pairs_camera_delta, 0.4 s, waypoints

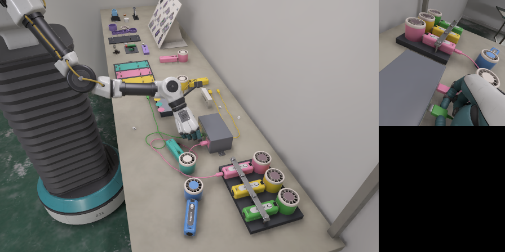R 33 44 1014, 30 64 70, 30 64 -71, 4, tips 17 33 107, 18 59 109, 6 45 62, -10 43 56, -22 42 51. Base. Camera 729, 1 -75 -66

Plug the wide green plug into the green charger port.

position x=+1 y=-1 z=+1 rotation rx=+0.3 ry=-0.2 rz=+0.1 grip=-4 thumb thumb_x=+4 thumb_y=+27 thumb_z=-19 index index_x=+6 index_y=-25 index_z=-21 middle middle_x=+0 middle_y=+0 middle_z=+0 ring ring_x=+0 ring_y=+0 ring_z=+0 little little_x=+1 little_y=+0 little_z=+1 | base forward=+0 left=+0 turn_left=+0.0
